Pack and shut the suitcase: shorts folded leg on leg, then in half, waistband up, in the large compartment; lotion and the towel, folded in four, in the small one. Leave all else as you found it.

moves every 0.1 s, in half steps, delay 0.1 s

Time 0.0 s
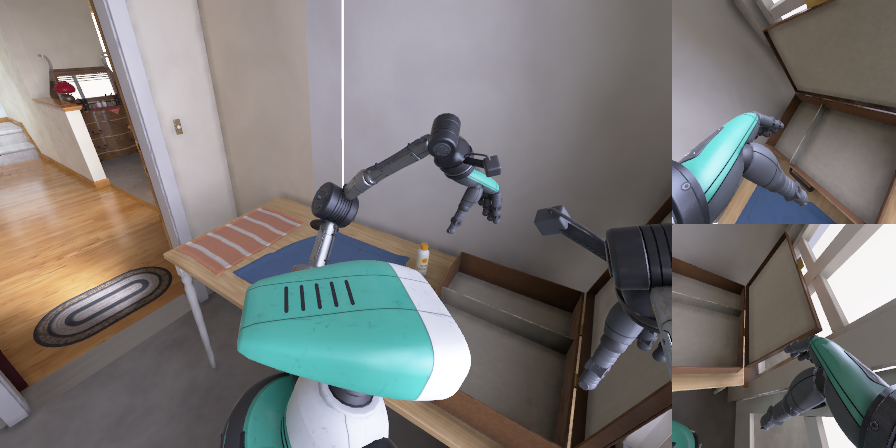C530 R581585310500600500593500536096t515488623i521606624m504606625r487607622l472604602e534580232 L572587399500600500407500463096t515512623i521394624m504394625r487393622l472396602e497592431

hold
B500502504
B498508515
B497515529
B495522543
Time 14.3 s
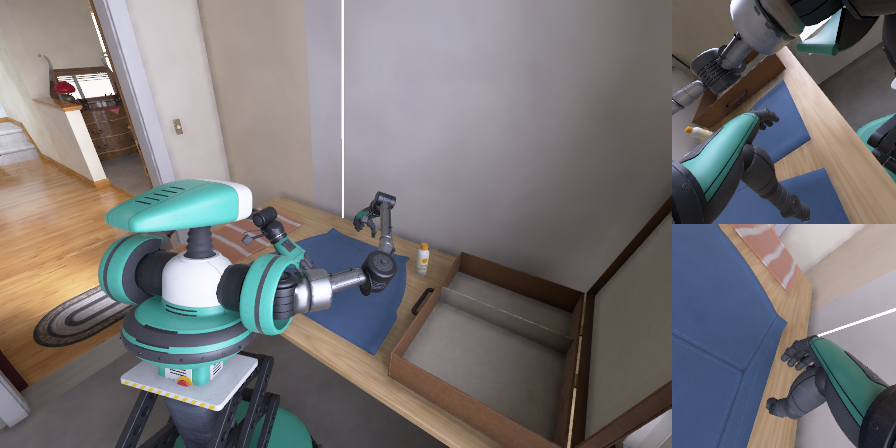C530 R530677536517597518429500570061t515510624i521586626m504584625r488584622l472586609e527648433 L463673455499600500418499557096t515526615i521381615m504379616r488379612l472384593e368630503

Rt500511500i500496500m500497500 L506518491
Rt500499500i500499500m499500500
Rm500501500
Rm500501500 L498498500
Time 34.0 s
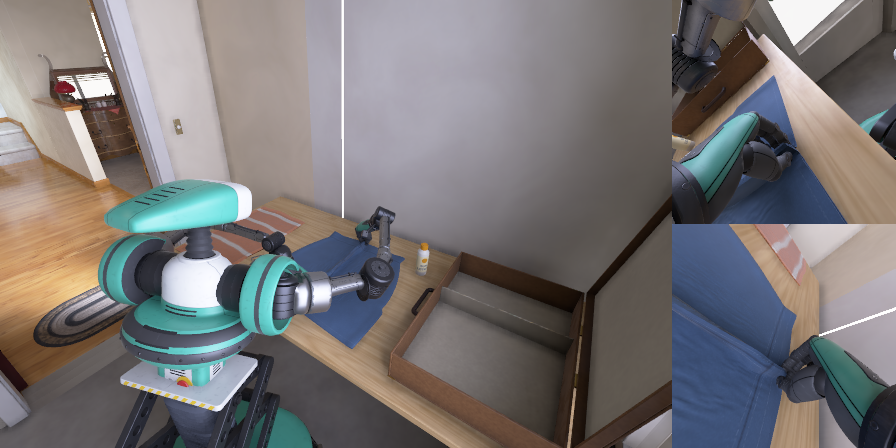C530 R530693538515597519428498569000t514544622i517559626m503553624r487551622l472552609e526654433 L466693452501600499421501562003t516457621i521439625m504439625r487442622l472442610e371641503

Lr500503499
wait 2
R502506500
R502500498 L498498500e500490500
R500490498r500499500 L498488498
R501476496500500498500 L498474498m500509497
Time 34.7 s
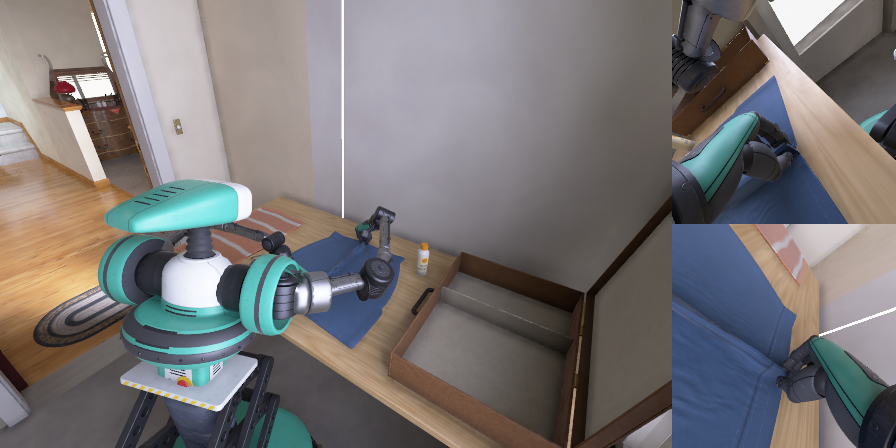C530 R530692538515597519428498569000t514544622i517559626m503553624r487551622l472552609e526654433 L466693453501600499421501562003t516457622i522439625m504439625r487443622l472443609e371641503

R499462496e507480493 L499464496t503474487
R499456494500500498500 L499460496i498519493
R499458494500500498500 L499458496i498520492m500509496l500501500
R501460494502500498500 L499460496t504473486m501510496r501502500
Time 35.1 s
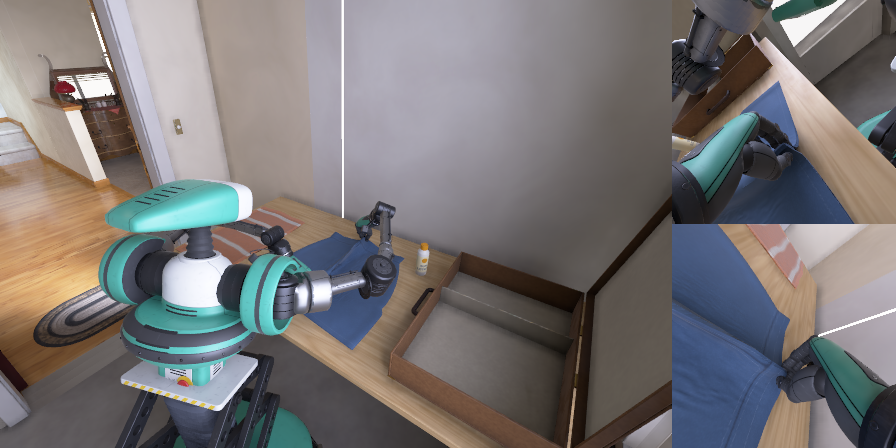C530 R530686537517597519428499569000t515544622i517559626m503553624r487550622l472552609e527650432 L466686452501600499421501562002t516457622i521439625m504440625r487444622l472443609e371637503

R501460496502502498500 L499460496m501510496
R499460496501502496500 L499460496r500502500e500476498
R499458496 L498458498
R501458494500500498500 L498460498l500501500
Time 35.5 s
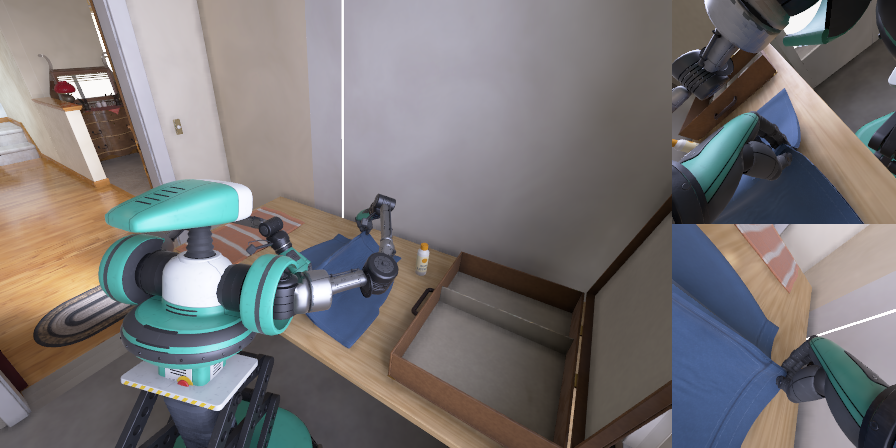C530 R531677536519596520429499570000t515544622i517559626m503553624r487550622l472552609e528648432 L465677451500600499421501562002t515457622i519439625m504440625r488445622l472444609e371633503

R501462494502500498500 L498462498
R501470496 L500470498
R498482498 L500480498
R498492500
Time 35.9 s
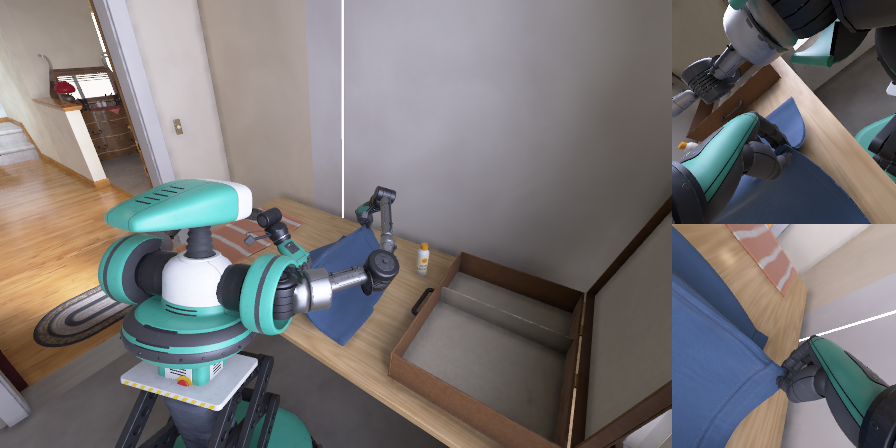C530 R531669535520596521429499570000t515544622i517559626m503553624r487550622l472552609e528645431 L465670451501600499421501562002t515457622i519439625m504440625r487445622l472445609e372630502

hold
hold
hold
hold
R501488496500500498500 L501488496
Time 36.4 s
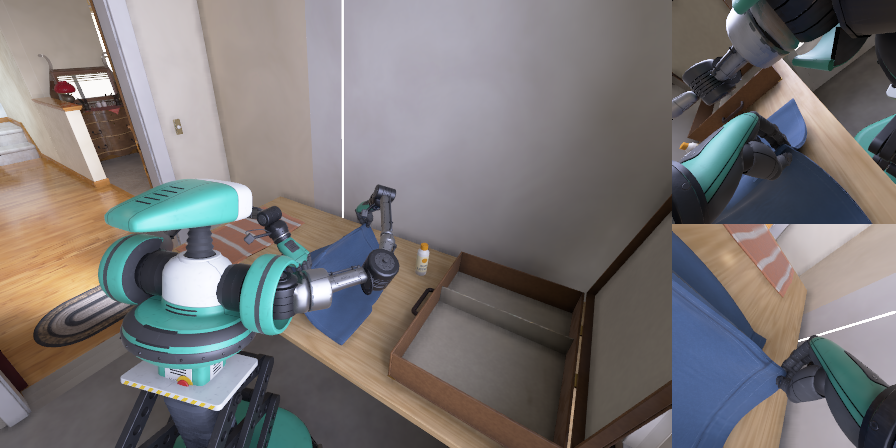C530 R531668535520596521429500570000t515544622i517559626m503553624r487550622l472552609e528645432 L465669451500600499421501562002t515457622i519439626m504440625r487445622l472445609e372630502

R501474494 L501474494
R501458492502500498500 L501458492
R502450490502500498500 L500450490502500500500e509470494
R502446488503500496500 L502446488e507466493
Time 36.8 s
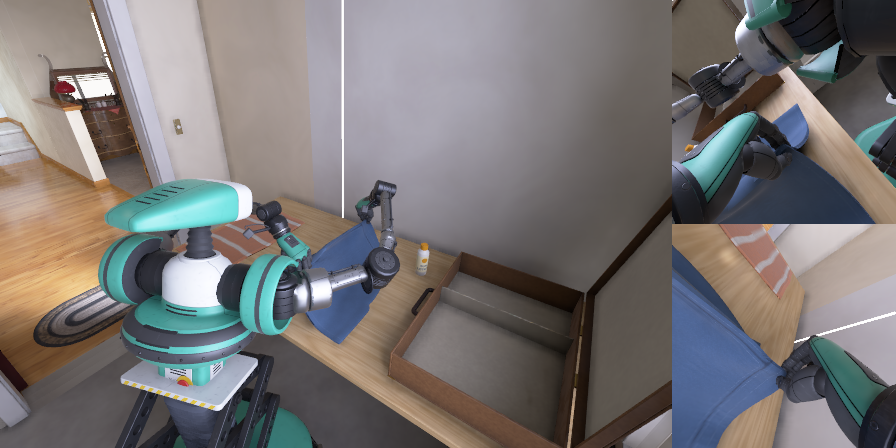C530 R531662534521595522428500570000t515544622i517559626m503553624r487550622l472552609e529643431 L466662450500600499421501562002t515457622i519439625m504440625r487445622l472445609e373628502

R502446486 L502446488e512474492
R504446487502500498500 L502446488e510474492
R504448489502500498500 L504448487e512472490
R502446488503500496500 L504448487
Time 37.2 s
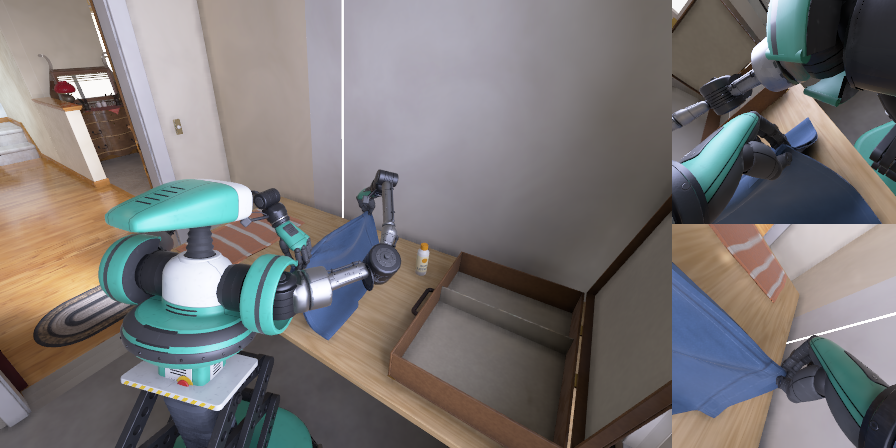C530 R532650531523594524428500570000t515544622i517559626m503553624r487550622l472552609e529639431 L466651447500600500421500562002t515457622i519439625m504440625r487445622l472445609e375621500

R502446486503500496500 L504446489
R502446486 L504446489
R504446487502500498500 L504446487
R504446487503500496500 L505448485
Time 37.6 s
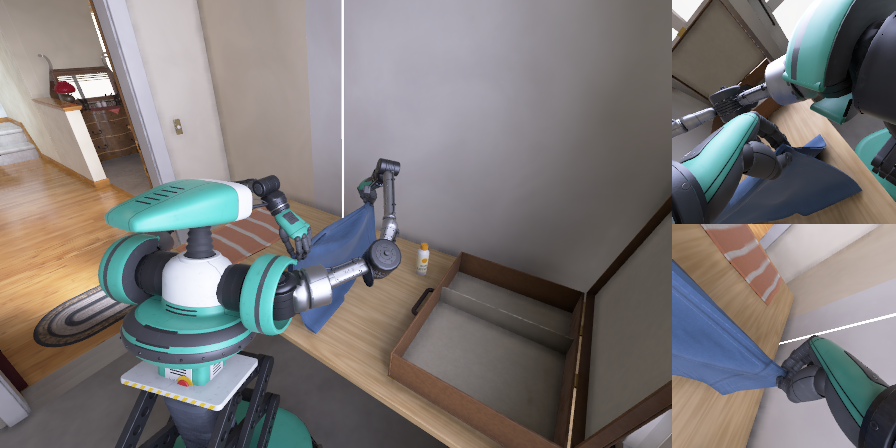C530 R533639529525594525428500570000t515544622i517559626m503553624r487550622l472552609e529635431 L468639445500600500421500562002t515457622i519439625m504440625r487446622l472445609e378616498

R504446487503500496500e496488501 L504448487e513468482
R507446485505500497500e499476496 L504446487
R507448485e498468498 L507446485
R507444483503500496500 L507446483500502500500
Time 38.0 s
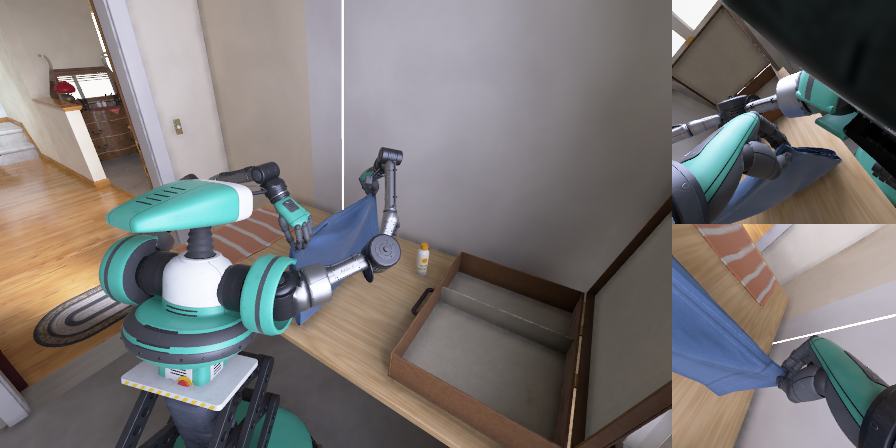C530 R534627526527592528428500570000t515544622i517559626m503553624r487550622l472552609e528631432 L469628442500600500421500562002t515457622i519439625m504440625r487446622l472445609e380610494

R505450483503500496500 L505452483e512468478
R507446485 L507446485e505452470
R507450485503500496500 L507450483e506452468
R504462489 L506462487e505464474
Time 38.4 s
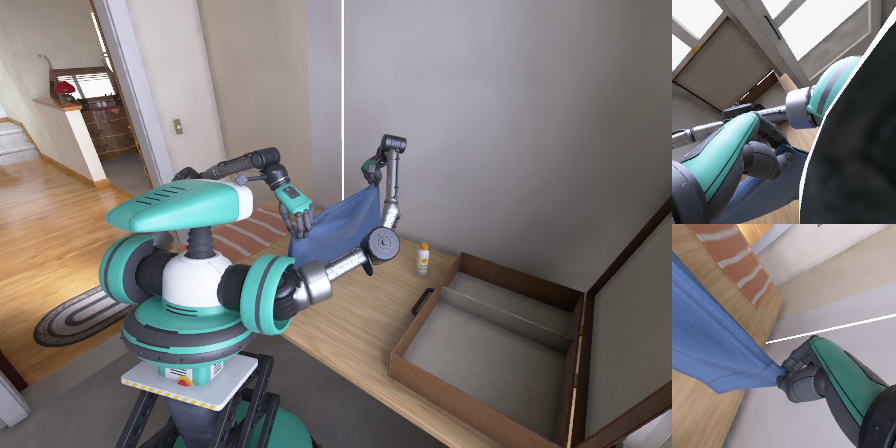C530 R536616523528591529428500570000t515544622i517559626m503553624r487550622l472552609e527625432 L470617439500600500422500562002t515457622i519439625m504440625r487446622l472445609e383602489

R503476492502500498500 L503476492500498500500e499474482
R501490496 L502490498e497486491
L500496500
hold
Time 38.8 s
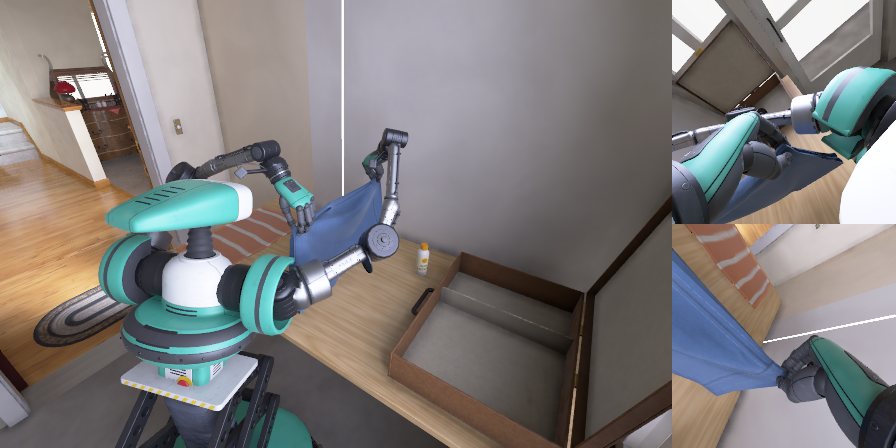C530 R537612521529591530428500570000t515544622i517559626m503553624r487550622l472552609e527622432 L471612437500600500421500562002t515457622i519439625m504440625r487446622l472445609e383596485

R500500500
hold
hold
hold
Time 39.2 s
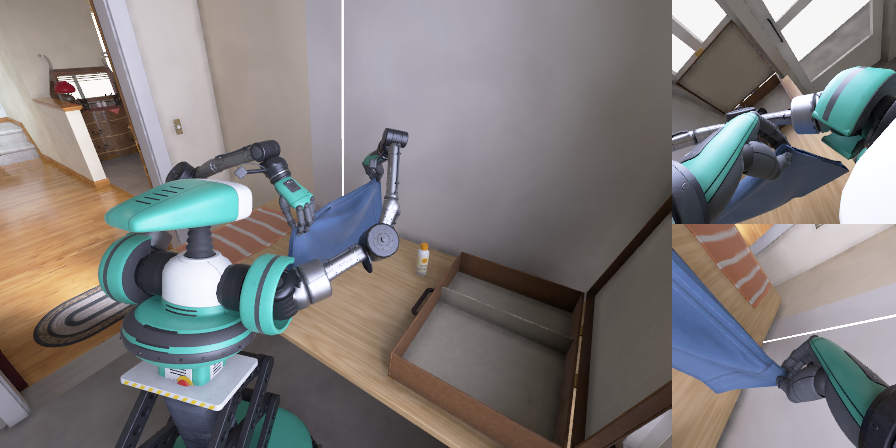C530 R537612521529591530428500570000t515544622i517559626m503553624r487550622l472552609e527622432 L471612437500600500421500562002t515457622i519439625m504440625r487446622l472445609e383596485

hold
hold
hold
hold
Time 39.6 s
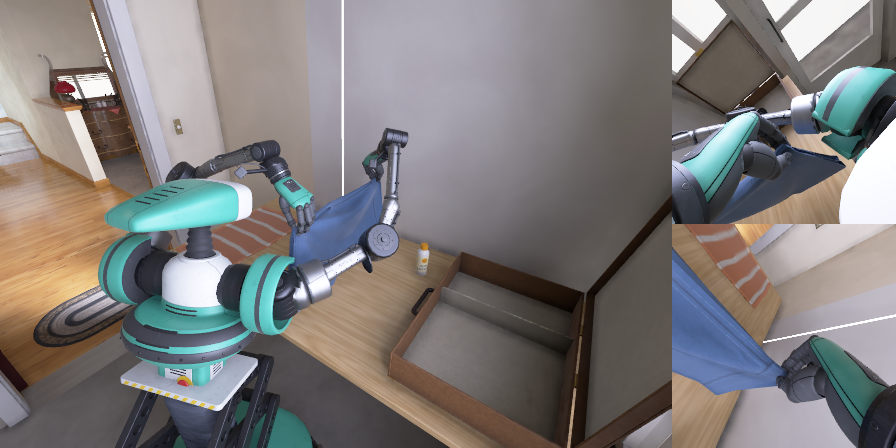C530 R537612521529591530428500570000t515544622i517559626m503553624r487550622l472552609e527622432 L471612437500600500421500562002t515457622i519439625m504440625r487446622l472445609e383596485

hold
hold
hold
hold
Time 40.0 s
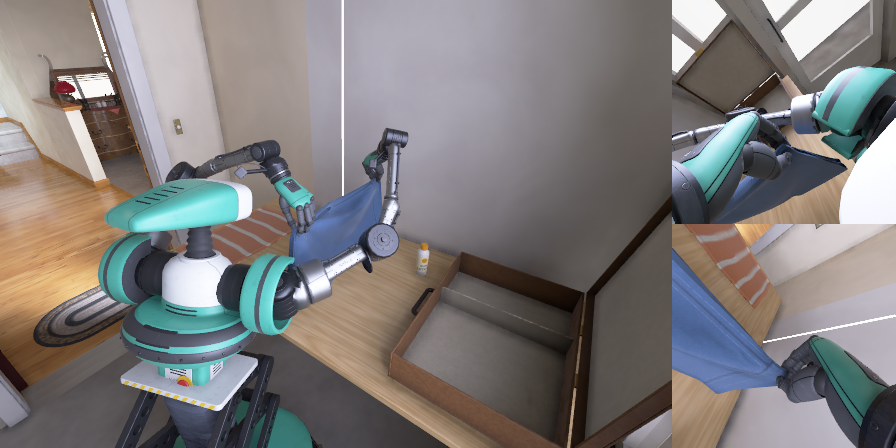C530 R537612521529591530428500570000t515544622i517559626m503553624r487550622l472552609e527622432 L471612437500600500421500562002t515457622i519439625m504440625r487446622l472445609e383596485

hold
hold
hold
hold
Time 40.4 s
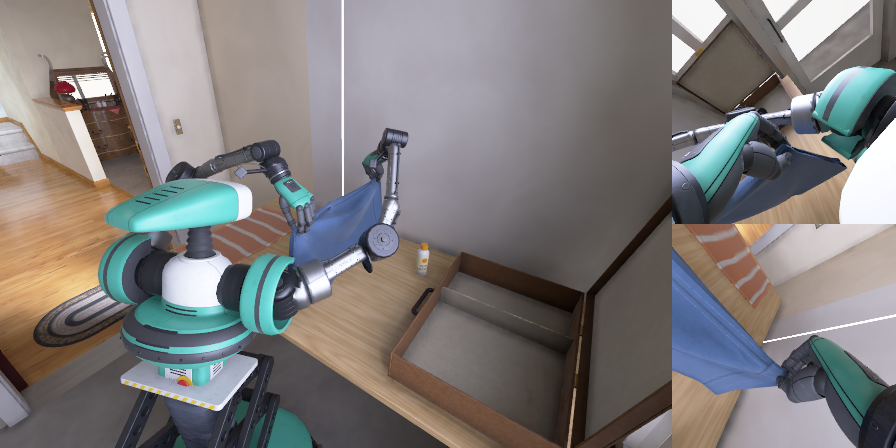C530 R537612521529591530428500570000t515544622i517559626m503553624r487550622l472552609e527622432 L471612437500600500421500562002t515457622i519439625m504440625r487446622l472445609e383596485

hold
hold
hold
hold
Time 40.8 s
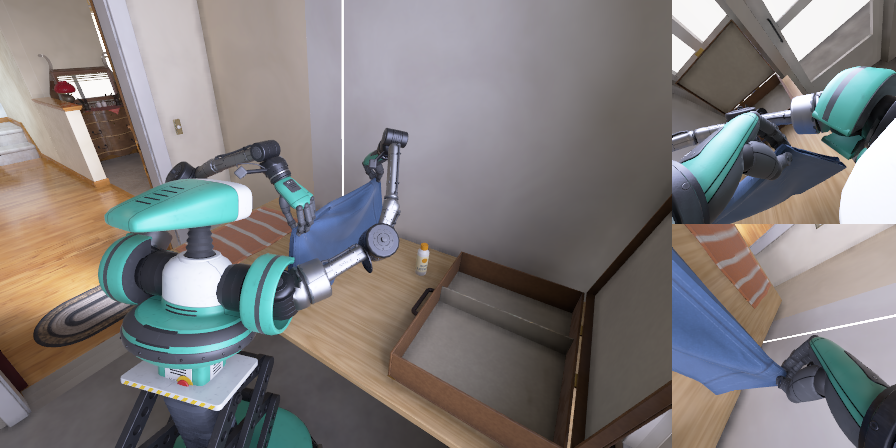C530 R537612521529591530428500570000t515544622i517559626m503553624r487550622l472552609e527622432 L471612437500600500421500562002t515457622i519439625m504440625r487446622l472445609e383596485

hold
hold
hold
hold
hold
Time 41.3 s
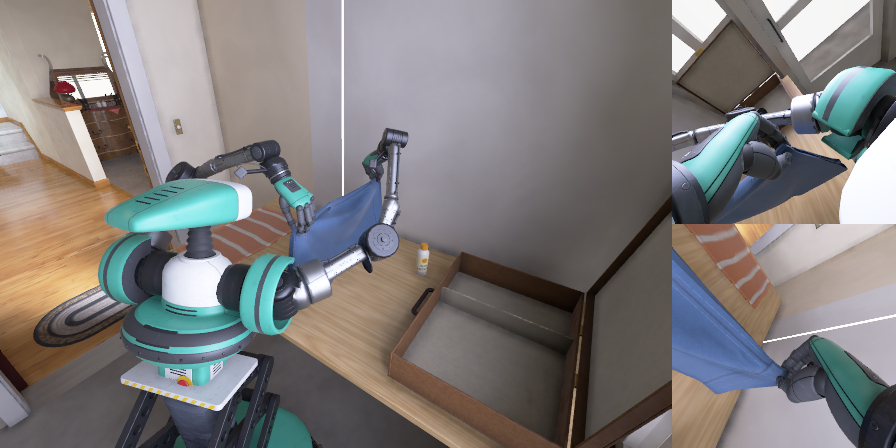C530 R537612521529591530428500570000t515544622i517559626m503553624r487550622l472552609e527622432 L471612437500600500421500562002t515457622i519439625m504440625r487446622l472445609e383596485

hold
hold
hold
hold
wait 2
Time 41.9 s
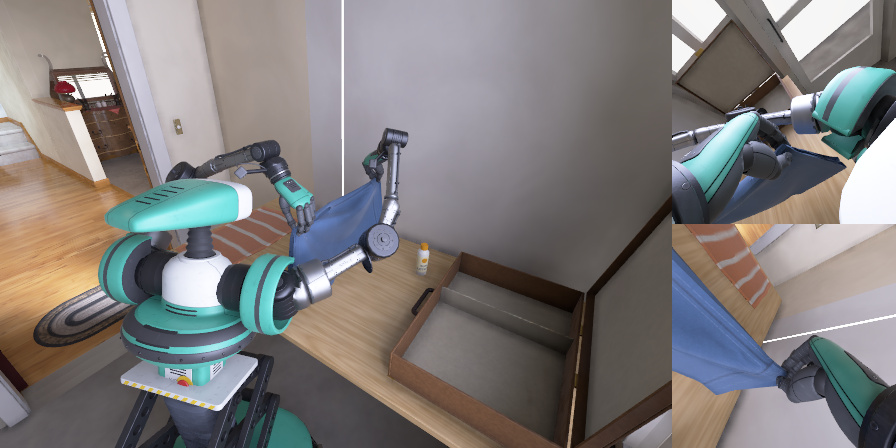C530 R537612521529591530428500570000t515544622i517559626m503553624r487550622l472552609e527622432 L471612437500600500421500562002t515457622i519439625m504440625r487446622l472445609e383596485

hold
hold
hold
R491504505 L491504505
R482510511 L482512509
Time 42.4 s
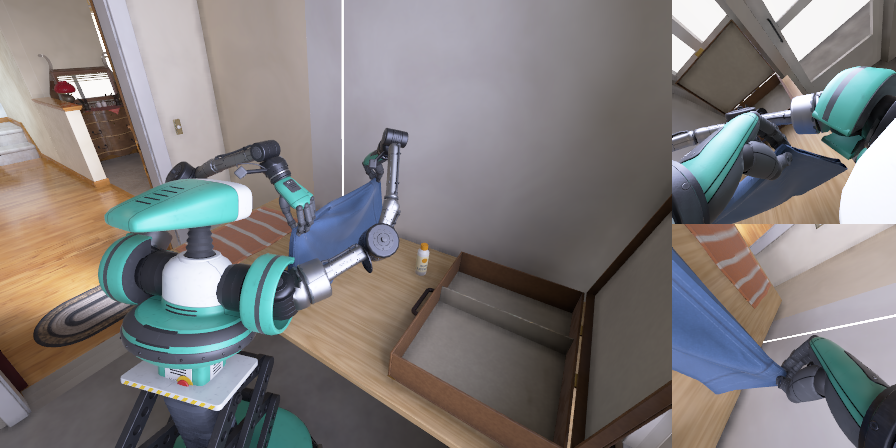C530 R536612521529591530428500570000t515544622i517559626m503553624r487550622l472552609e527622432 L471612437500600500421500562002t515457622i519439625m504440625r487446622l472445609e383596485

R473518517 L473518517
R466524522 L466524522
R461528524 L461528524
R461528524 L461528524
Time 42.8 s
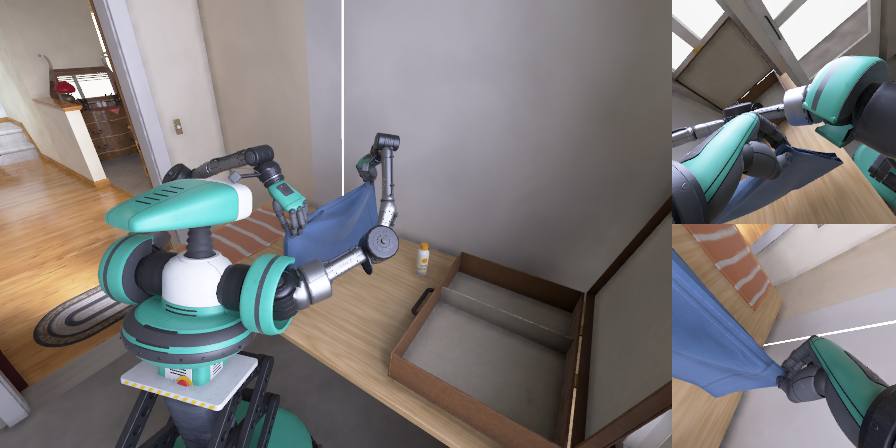C530 R530617526529591530428500570000t515544622i517559626m503553624r487550622l472552609e527624433 L465617442500600500421500562002t515457622i519439625m504440625r487446622l472445609e378599489

R463528524500500500500 L463526524e458518521
R463528524 L463526524e458518519
R465528524498502500500 L464528522498500498500e456524521
R465526524496502499500 L464528522497500495500e452526520
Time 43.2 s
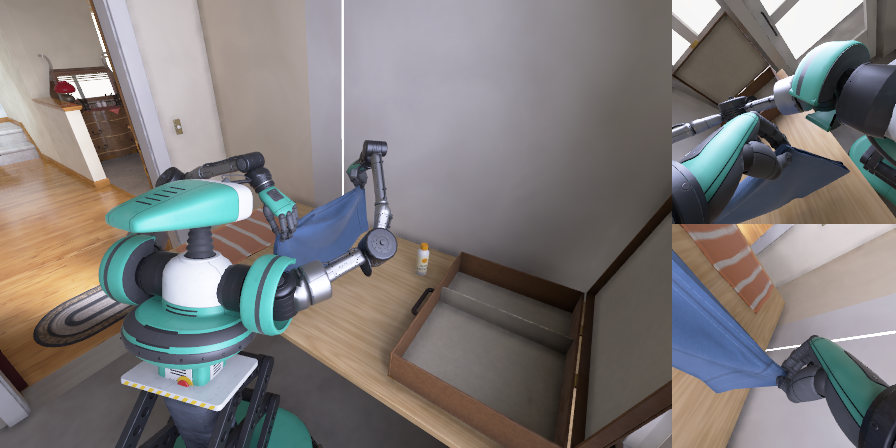C530 R522624531530591530428501570000t515544622i517559626m503553624r487550622l472552609e526628435 L457624447501600499421501562002t515457622i519439625m504440625r487446622l472445609e369604495

R465530524496502499500 L463530524
R465530524 L465530524496500497500
R467532525498502498500 L465532524497500495500
R465532524498502498500 L465532524497500495500
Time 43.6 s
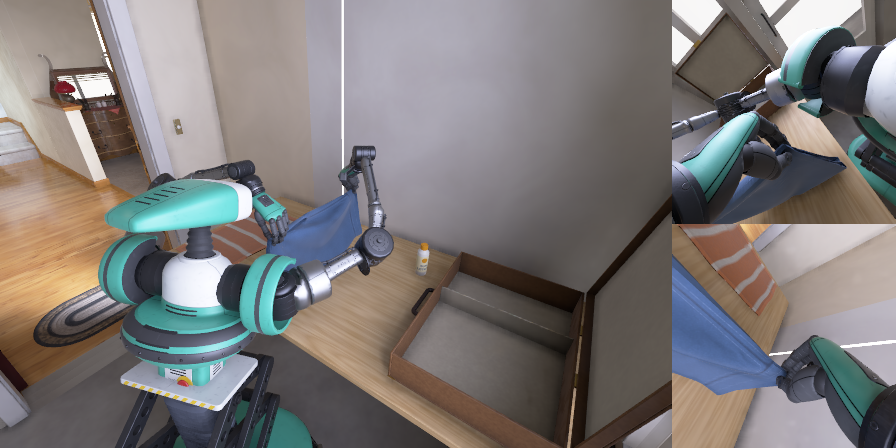C530 R515630536530591527429503571000t515544622i517559626m503553624r487550622l472552609e525630438 L450631452504600497421505562002t515457622i519439626m504440625r487446622l472445609e358610499

R466532522498502498500 L466532522497500495500
R468532523498502498500 L468532523497500495500
R470534521498500498500 L470534523497500495500
R470536521498500498500 L470534523497500495500e451532500
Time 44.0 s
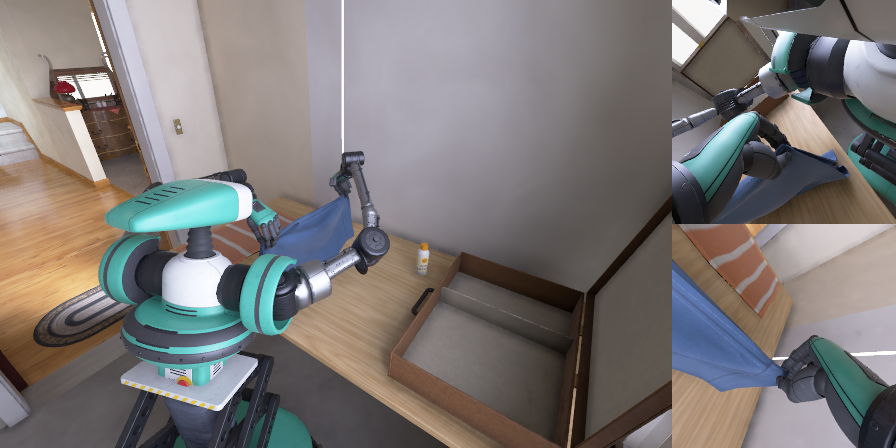C530 R508638541532591525430505572000t515544622i517559626m503553624r487550622l472552609e522632442 L443638458508600494422510562002t515457622i519439626m504440625r487446622l472445609e348619501

R470536523498502498500 L470534521497500495500i501521492
R470534523496502497500 L468536521495500495500
R470536523496502497500 L468536523495500495500
R470536521499502496500 L470536523495500495500t503472485m500510496
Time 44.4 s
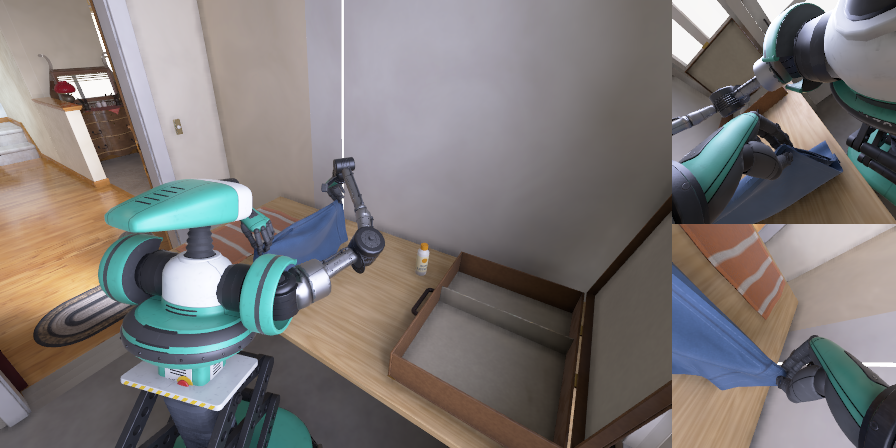C530 R501646546534591522431508572000t515544622i517559626m503553624r487550622l472552609e520634446 L436647462511599491422515561002t516458622i524441626m504441625r487446622l472445609e337627501

R470536521499502496500 L470536521495500495500r500501500
R470534521 L470536521497500495500
R470536523498502498500 L470536523497500493500t503471485l500501500e453528479
R472536521498502498500e482502519 L470536523495500493500e453528478
